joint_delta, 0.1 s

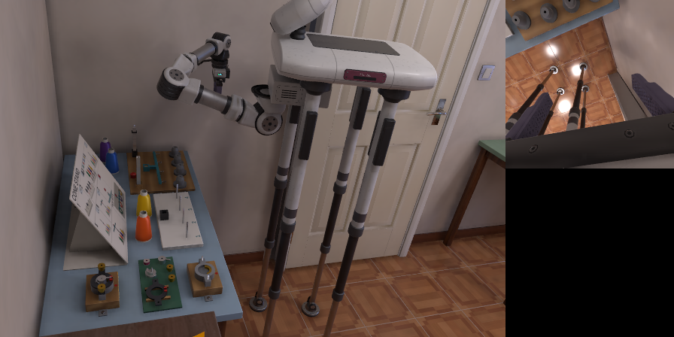R joints -13 106 63 127 61 100 53, 429 -271 342, 0 0 -100, 12 -99 0, 110. Torso joints 669. Base. Camera 409 1511 998, -8 -87 -49, -99 3 11

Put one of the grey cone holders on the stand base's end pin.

R419476530554530472501460 B500500500
